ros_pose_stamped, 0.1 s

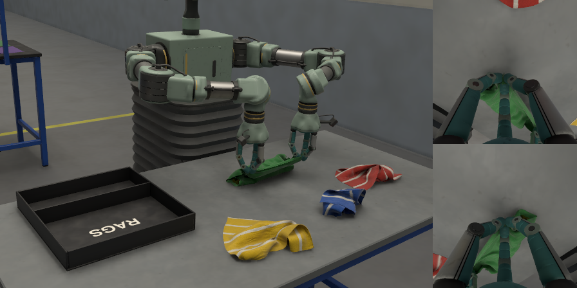R 515 -98 71, 0 0 -100, -100 0 0, 0, tips 0 -7 147, 7 4 148, -7 3 147. L 518 117 70, -1 0 -100, 100 1 -1, 2, tips 0 6 148, 8 -7 148, -8 -6 147. Base. Camera 1580 -1029 655, -75 56 -34, 59 81 4
right_pose: {position: {x: 0.5151, y: -0.0976, z: 0.0705}, orientation: {x: -0.708, y: 0.707, z: 0.000, w: 0.001}}
right_gripper: {position: 0.0000}
right_thumb: {thumb_x: 0.0000, thumb_y: -0.0072, thumb_z: 0.1473}
right_index: {index_x: 0.0070, index_y: 0.0044, index_z: 0.1478}
right_middle: {middle_x: -0.0069, middle_y: 0.0031, middle_z: 0.1466}
left_pose: {position: {x: 0.5184, y: 0.1170, z: 0.0698}, orientation: {x: -0.704, y: -0.711, z: 0.001, w: 0.003}}
left_gripper: {position: 0.0015}
left_thumb: {thumb_x: 0.0000, thumb_y: 0.0056, thumb_z: 0.1479}
left_index: {index_x: 0.0085, index_y: -0.0066, index_z: 0.1477}
left_middle: {middle_x: -0.0082, middle_y: -0.0056, middle_z: 0.1472}
base: {forward: 0.0000, left: 0.0000, turn_left: 0.000}

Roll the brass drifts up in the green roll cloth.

right_pose: {position: {x: 0.5048, y: -0.0979, z: 0.0954}, orientation: {x: -0.707, y: 0.707, z: 0.000, w: 0.000}}
right_gripper: {position: 0.0368}
right_thumb: {thumb_x: 0.0000, thumb_y: 0.0204, thumb_z: 0.1280}
right_index: {index_x: -0.0276, index_y: -0.0159, index_z: 0.1172}
right_middle: {middle_x: 0.0239, middle_y: -0.0139, middle_z: 0.1189}
left_pose: {position: {x: 0.5048, y: 0.1167, z: 0.0939}, orientation: {x: -0.704, y: -0.710, z: 0.002, w: 0.004}}
left_gripper: {position: 0.0359}
left_thumb: {thumb_x: 0.0000, thumb_y: -0.0231, thumb_z: 0.1282}
left_index: {index_x: -0.0239, index_y: 0.0140, index_z: 0.1191}
left_middle: {middle_x: 0.0237, middle_y: 0.0137, middle_z: 0.1196}
base: {forward: 0.0000, left: 0.0001, turn_left: 0.000}
